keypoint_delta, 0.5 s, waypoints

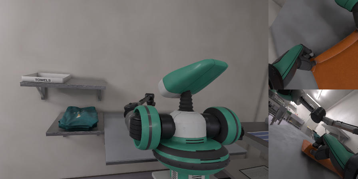R 215 491 996, -62 77 -16, -75 -64 -16, 0, tips 14 44 123, 17 60 127, 4 57 126, -12 50 122, -27 51 110. L 173 495 1205, -40 92 -2, -89 -39 -23, 0, tips 15 -41 123, 22 -57 126, 3 -55 125, -13 -49 122, -28 -51 109. Base. Camera 1354, 2 19 98, 100 -9 0

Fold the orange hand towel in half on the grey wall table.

R530512506498499501492492499t505528485i502476490m501489495r499500499l500500500 L530509506496498501496499501t504470485i498519492m501509496r500500500l500500500 B500500500
